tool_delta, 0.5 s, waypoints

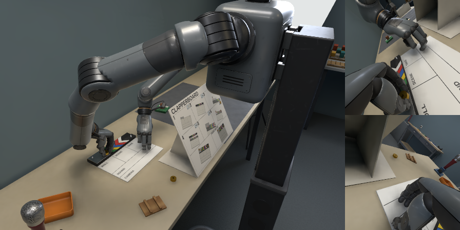R -87 691 957, 0 100 0, 1 0 -100, 34, tips 17 22 124, 26 72 125, 6 72 125, -13 40 66. L -256 676 871, 0 100 -1, -39 -1 -92, 16, tips 16 -29 124, 25 -60 124, 6 -61 124, -13 -42 57. Base. Camera 711, 2 49 87, 100 -4 0

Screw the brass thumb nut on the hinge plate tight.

R501499506499500500501t500500500i500502500m500500500r500500500 L497501501500500564485t501485496i499506498m500507497r500501501 B500500500
